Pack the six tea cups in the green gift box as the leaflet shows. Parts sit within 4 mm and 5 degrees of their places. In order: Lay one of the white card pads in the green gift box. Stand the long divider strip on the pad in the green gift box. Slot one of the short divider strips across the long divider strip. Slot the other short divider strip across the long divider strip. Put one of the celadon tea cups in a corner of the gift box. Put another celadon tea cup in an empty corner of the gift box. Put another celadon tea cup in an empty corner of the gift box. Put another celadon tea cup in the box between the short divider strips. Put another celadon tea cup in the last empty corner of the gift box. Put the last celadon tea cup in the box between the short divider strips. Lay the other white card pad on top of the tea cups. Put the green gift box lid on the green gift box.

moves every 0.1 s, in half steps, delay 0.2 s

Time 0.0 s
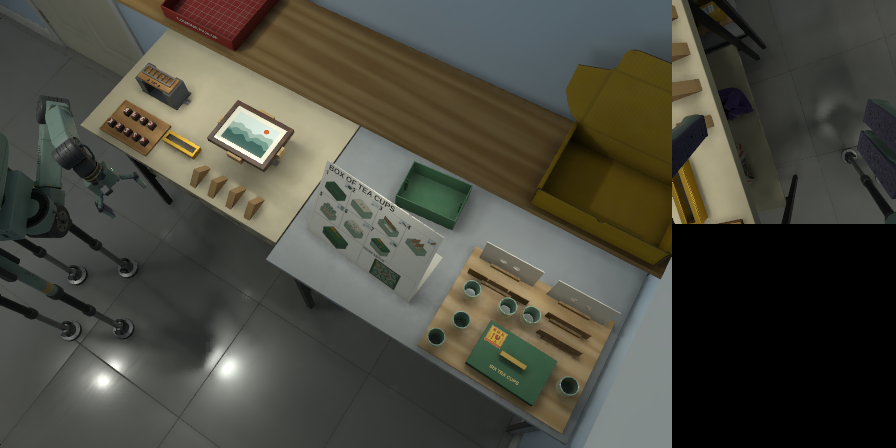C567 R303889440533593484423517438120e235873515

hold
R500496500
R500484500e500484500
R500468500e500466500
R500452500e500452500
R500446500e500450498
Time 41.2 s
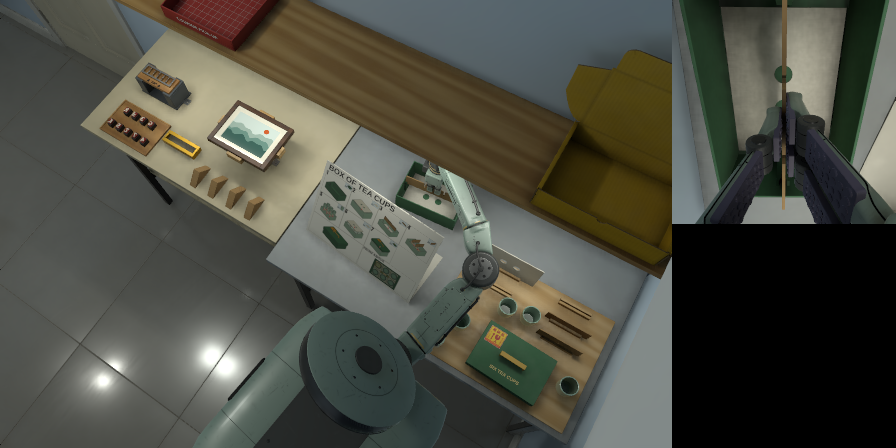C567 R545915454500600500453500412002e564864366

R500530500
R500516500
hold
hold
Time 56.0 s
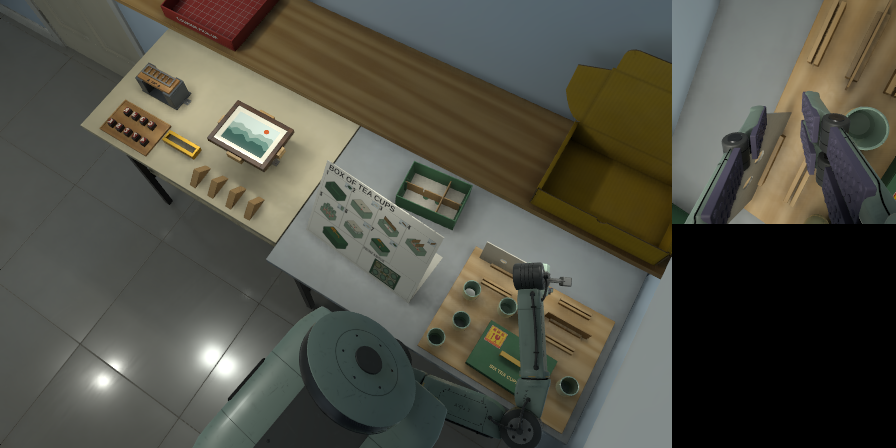C567 R616897365542589519483529406030e578862268

R560530410507538500500
R554530418507534500500
R545526436507528500500
R533520455504520500500
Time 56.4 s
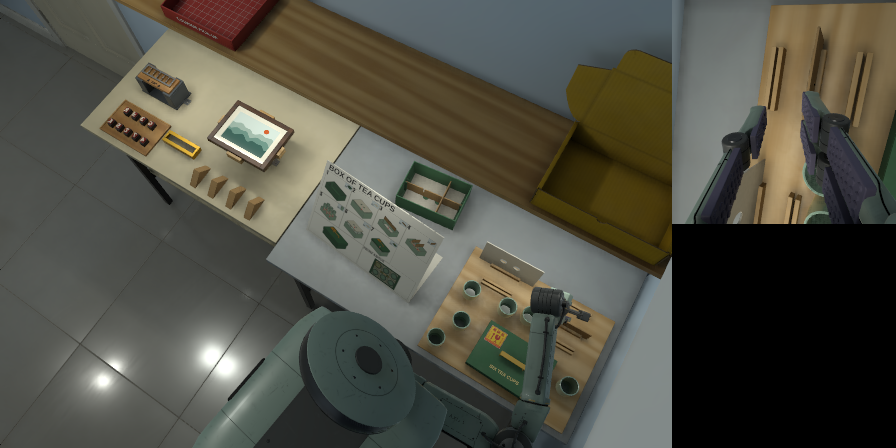C567 R628902347546588513459533415030e572867256

R517510477501512498500
R505504492
R500500500500500500500
hold
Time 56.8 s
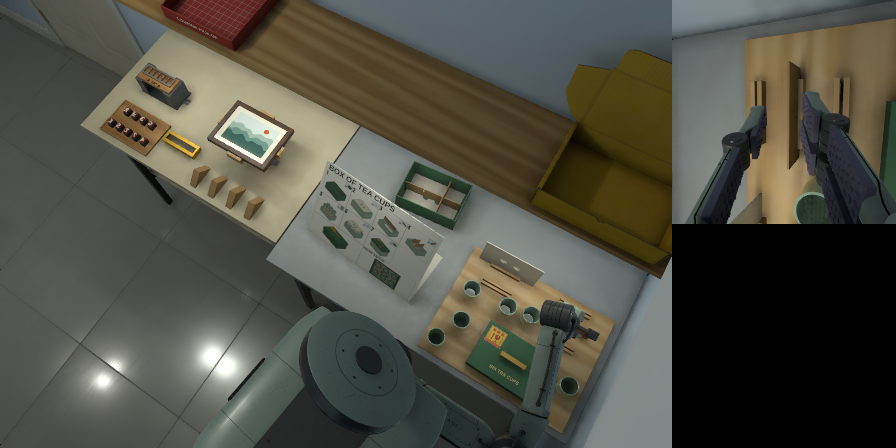C567 R634906338547588509449536422030e570871252

hold
R507508504490500505490
R514518509480500513500
R518524513472500518500e536464566
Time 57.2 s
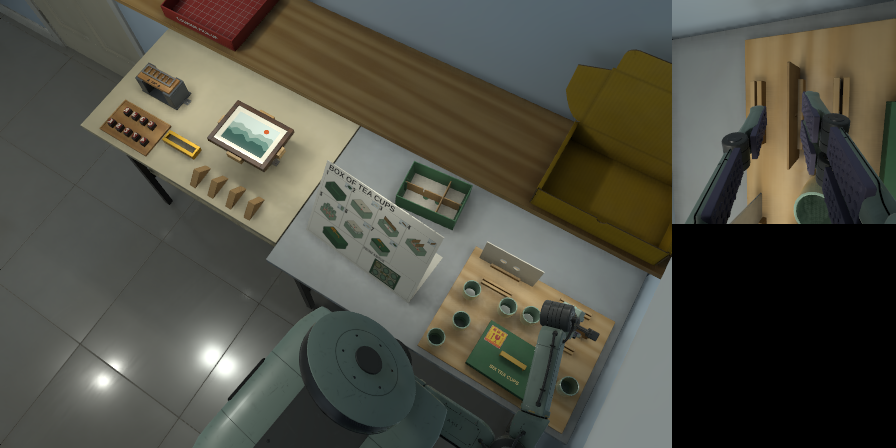C567 R634906338546588509449535422030e570871252

R520526513469500518492
R518528509473500516500
R517534503480500513500
R515540498487500509500
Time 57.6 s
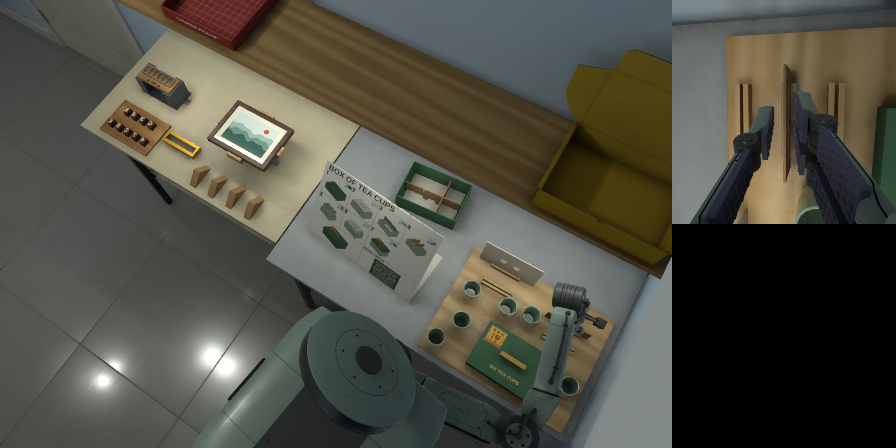C567 R638911341535593492446513417016e576865263

R514544492492500505500
R514546492494500501500
R514542492496500502500
R508526495
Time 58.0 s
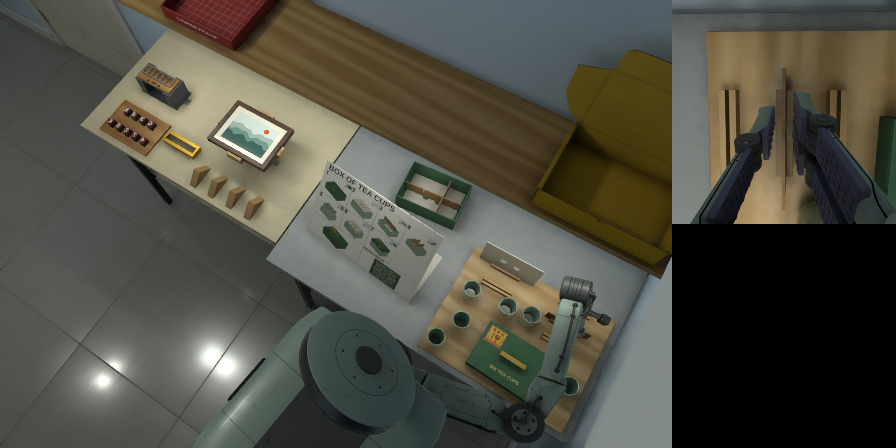C567 R641919340530594483445502416016e580867271

hold
hold
R500500500500500500484
hold
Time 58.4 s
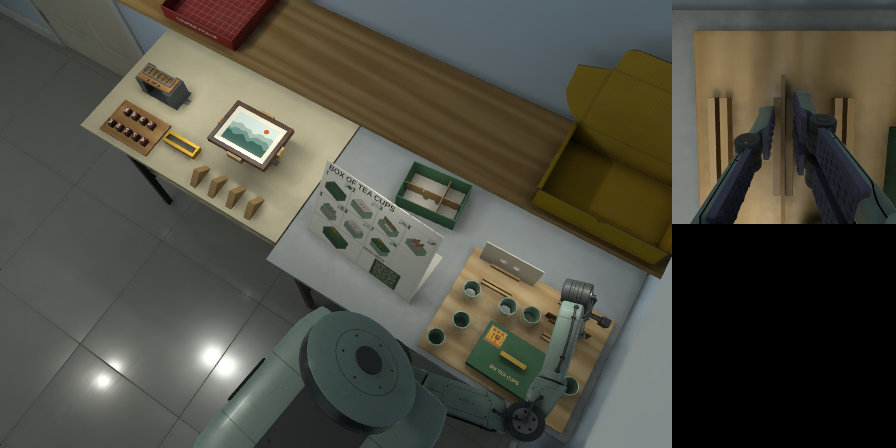C567 R643924339529594482445501416016e581870271

hold
hold
hold
hold
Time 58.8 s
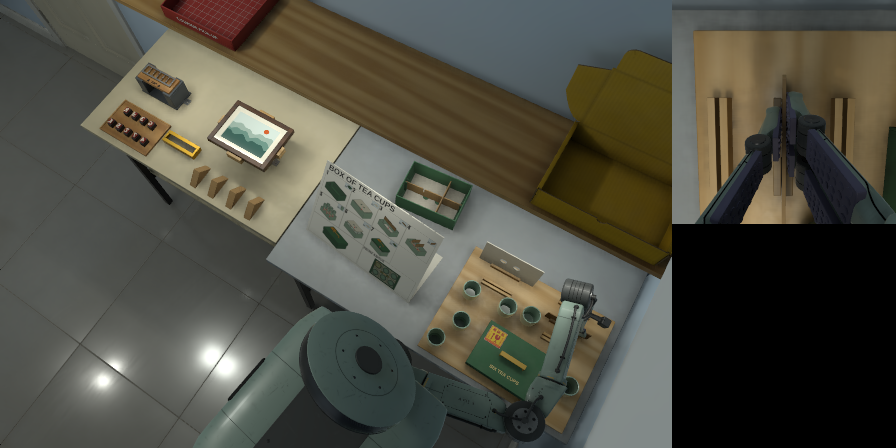C567 R643924339529594482445501416003e581870272

hold
hold
R500496500
R500478500
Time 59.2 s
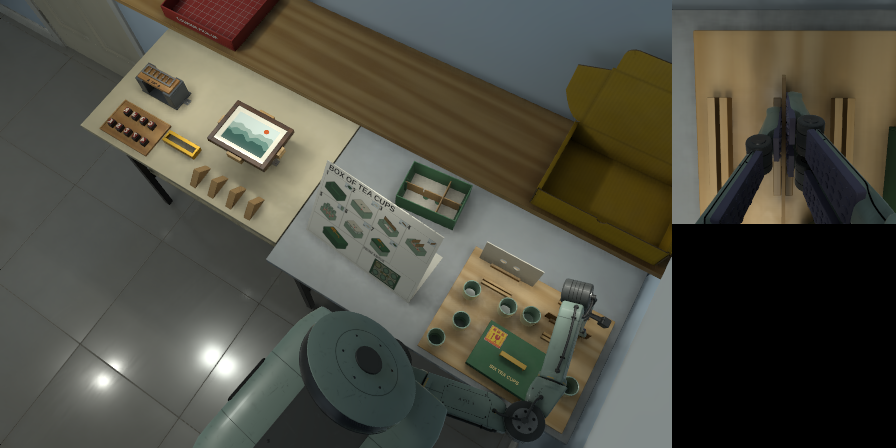C567 R643924339529594482445501416002e581870272

R498456503499498497500e496470502
R485434516501492491500
R467422533503486483500
R448422552504480479500
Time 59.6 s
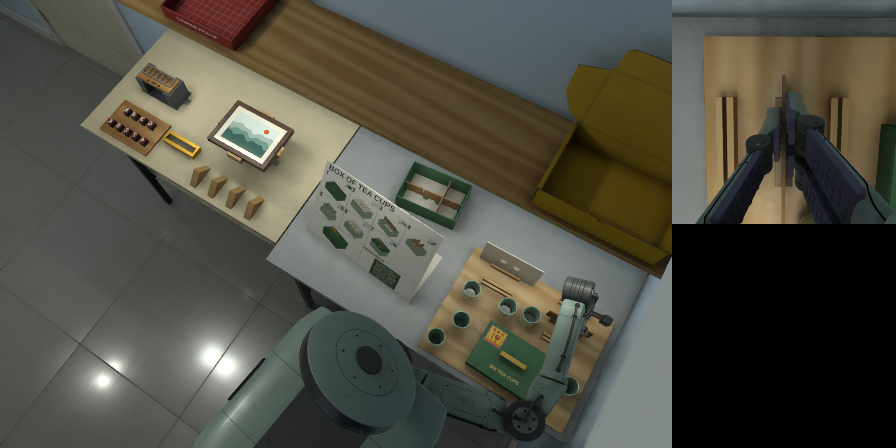C567 R642918340530594482446501416002e581867272

R437430562504476479500e489462498
R431438572502474482500e494460510
R428444573500472486500e499466521
R426450579498470489500e503466533
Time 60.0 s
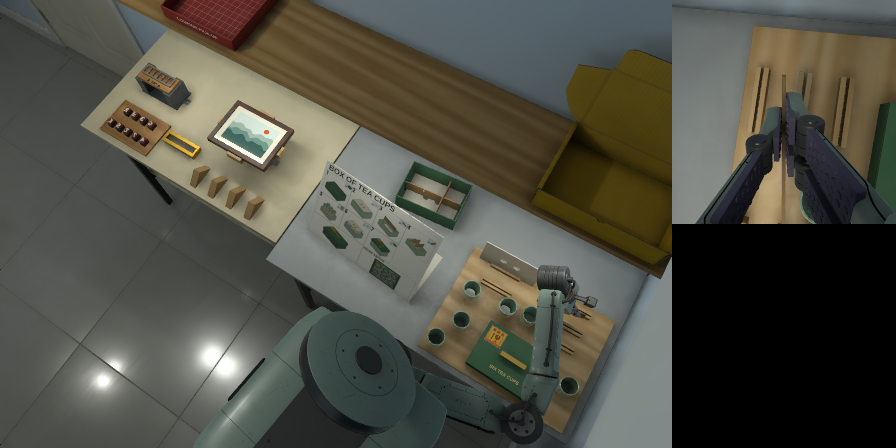C567 R631903351546588490460511409002e578860270

R425454581495470492500e505466541
R424460582494468498500e509472553
R424464582492468502500e509474560
R422470586492466505500e509476567
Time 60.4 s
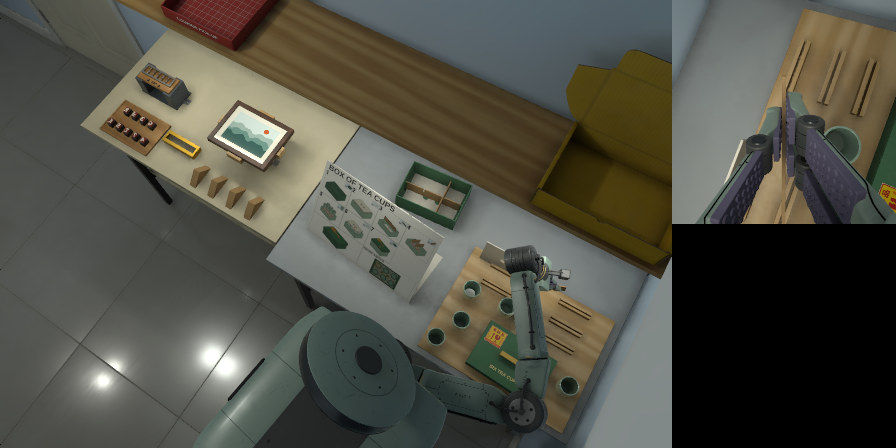C567 R616893367553585499480511403002e578852276

R422476590491466506500e508478574
R423486591490466508500e509486579
R425494592491466511500e509492584
R427502593493464512500e509502584
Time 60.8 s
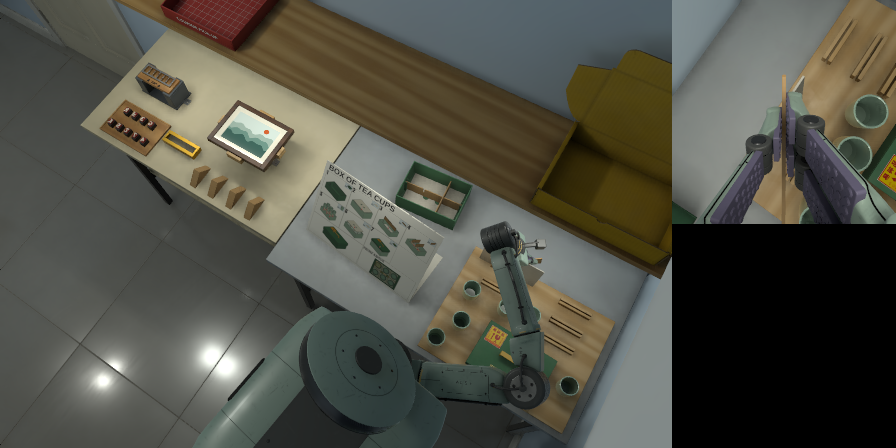C567 R600887384550587505504504400002e580847290

R428510594493464512500e505506586
R428516594493464512500e502510587
R431520594493464512500e499514584
R431522594495462511500e496518585
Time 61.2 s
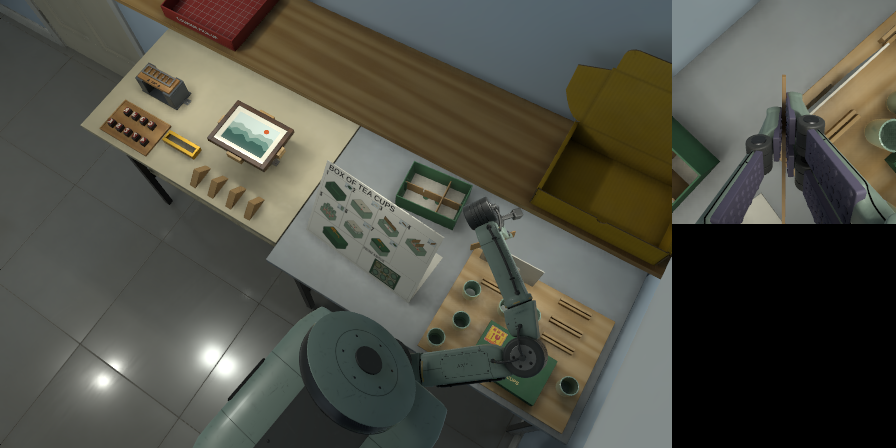C567 R585888403541591511528499404002e582846308

R430524595498462511500e492520583
R431524594499464509500e489522581
R430524595499462509500e484526585
R431524594500464504500e479524581
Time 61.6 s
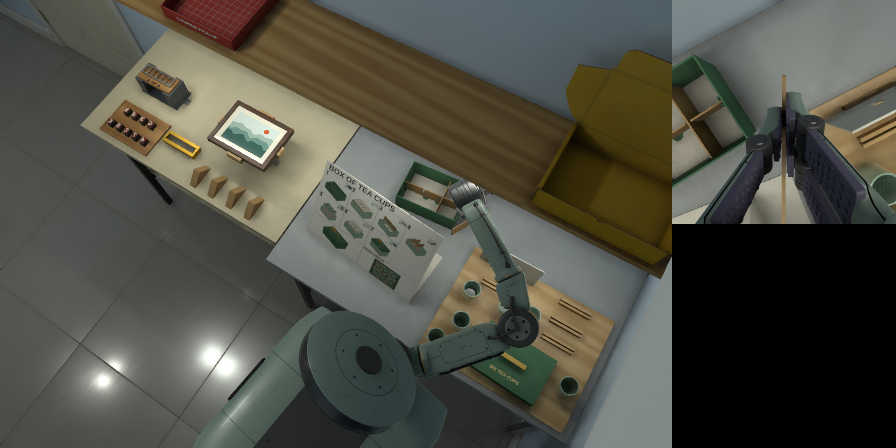C567 R571892423530594517552499415002e581849326

R431524594502464504500e475522581
R431526594503464502500e471520576
R431526594504464500500e466520576
R432524592504466498500
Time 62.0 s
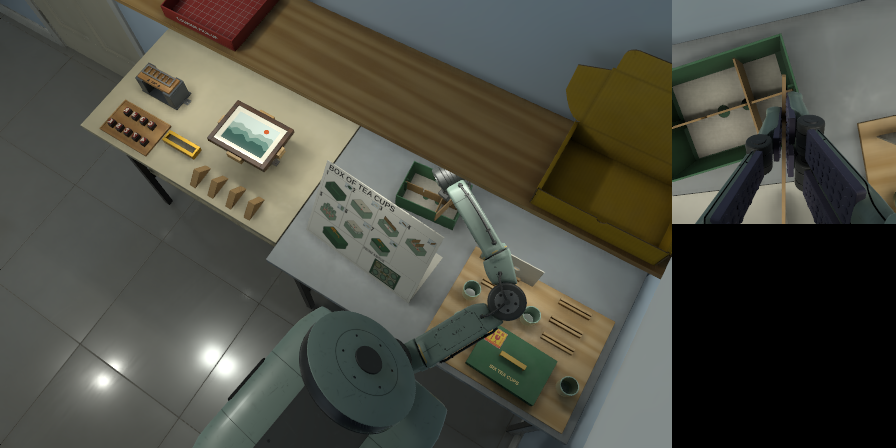C567 R557897442521595522572500430002e576854343

R439520582504472498500
R451516566504478498500
R464512549504484498500
R484506525
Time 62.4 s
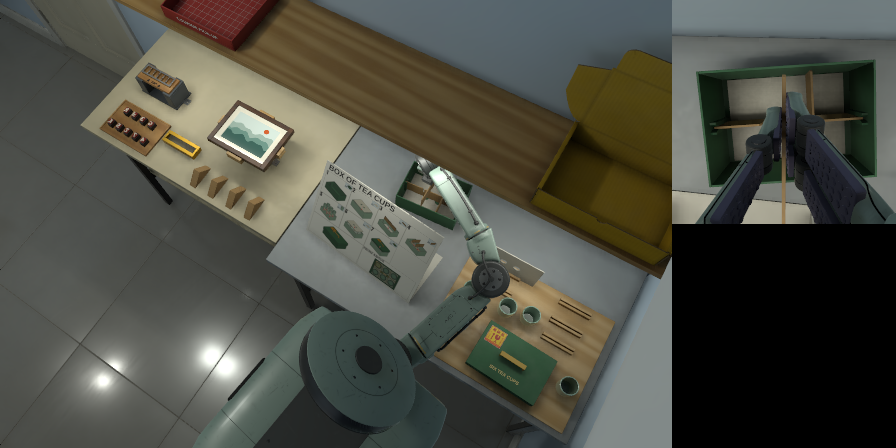C567 R543902460516595528586500448002e568858359

hold
hold
hold
R502510501e501498498
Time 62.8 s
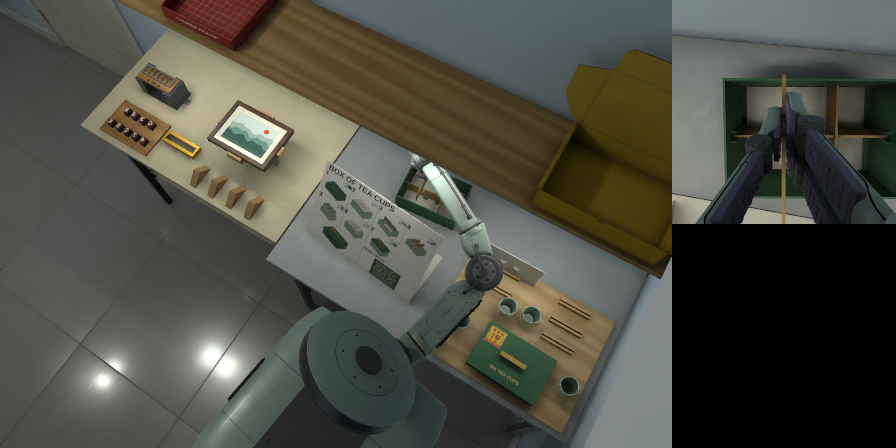C567 R540903464516594530588500453002e565860364

R502524501
R500538500
R500546500
R500552500
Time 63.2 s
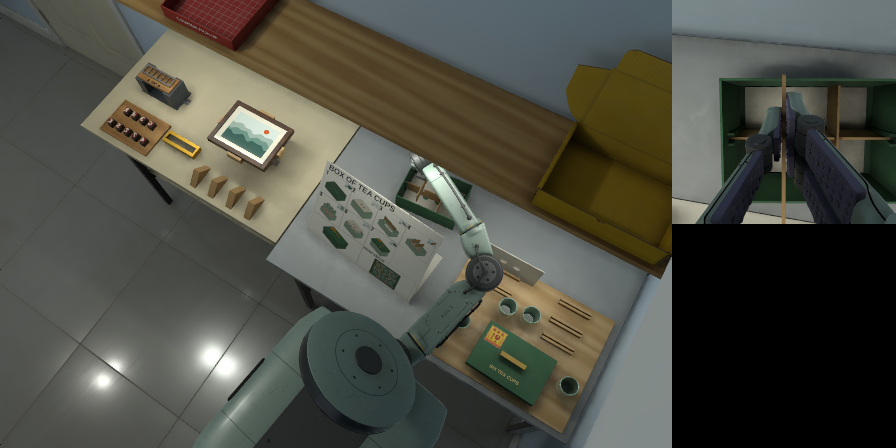C567 R540906464516594530588500453002e565860363

R500554500
R500552500e506520499
R500546500
R500538500
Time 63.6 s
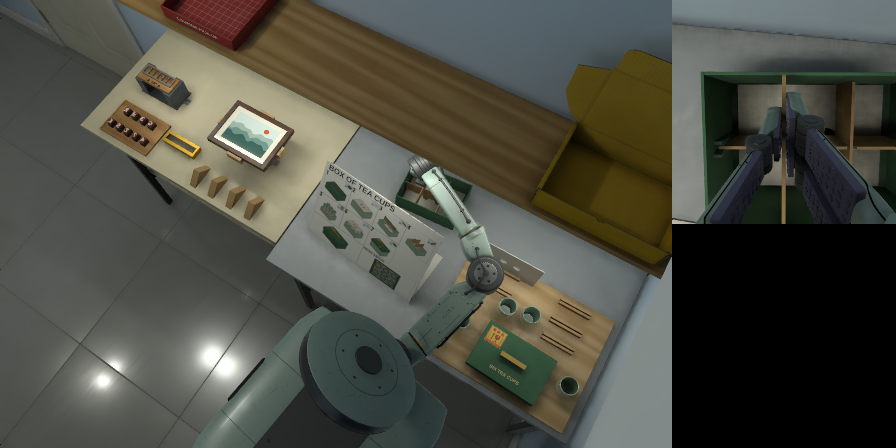C567 R540917464516594530588500453002e567866364

R500530500
R500516500
hold
hold
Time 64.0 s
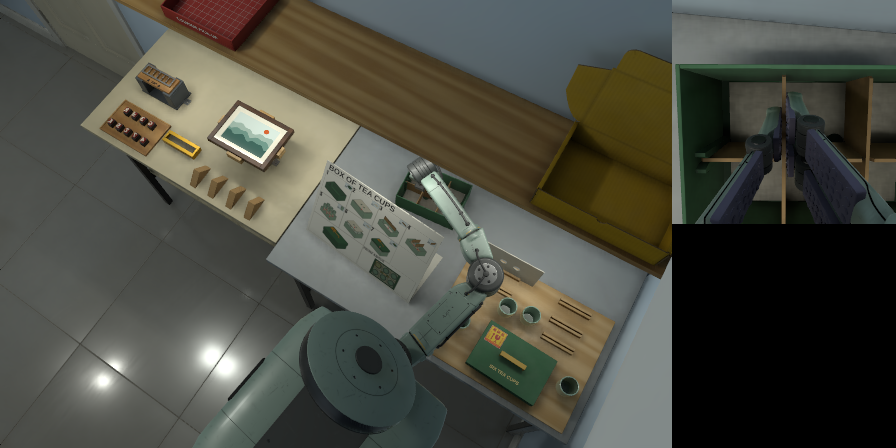C567 R540924464516594530588500453002e567869364

hold
R500500500500500500510
R500500500500500500508
hold
hold
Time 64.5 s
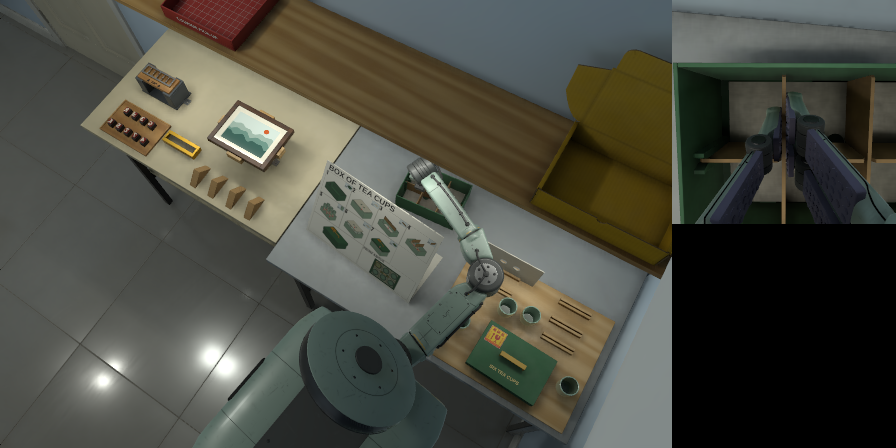C567 R540924464516594530588500453004e567870364

R500490500
R500470500
R500446500
R500430500e492460497
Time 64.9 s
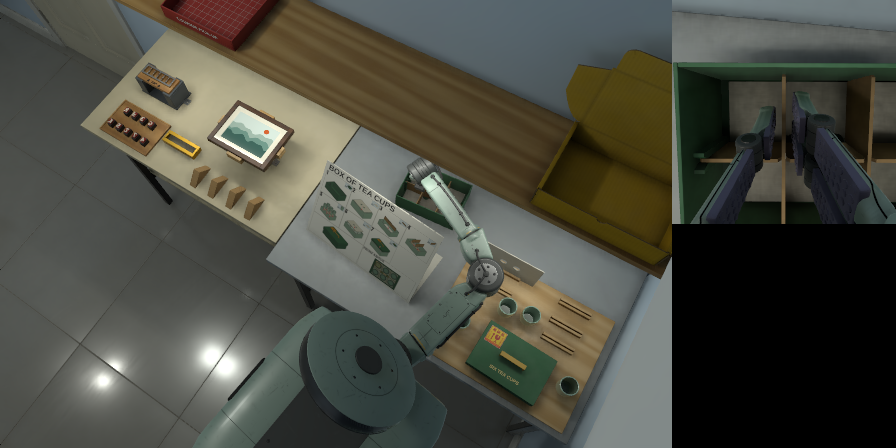C567 R540924464516594530588500453014e567870364

R513426482498502499503
R538440451497508498500
R561452423498512496500
R567466410498514496500e545474422
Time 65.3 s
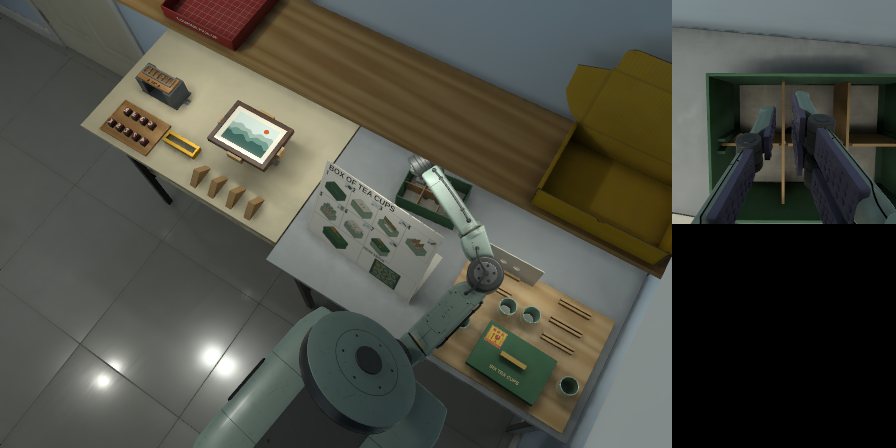C567 R541911463516594530588500452014e566863363

R565472404496516495503e541470417
R564474403496518495503e536474416
R559474403497518493500e532478416
R556472401497518493500e527478413
